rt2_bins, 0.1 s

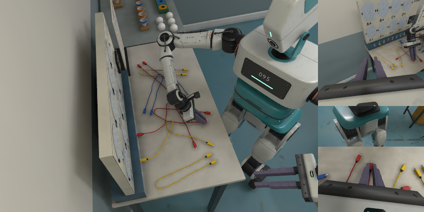R 282 -160 20, -44 37 -82, 65 76 0, 12. L 464 227 307, 56 -66 -50, -76 -64 0, 24. Base. Camera 829 247 1087, -33 -49 -81, -76 65 -8

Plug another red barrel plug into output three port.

0 128 128 128 128 128 128 255 128 128 128 128 128 128 207 128 128 128
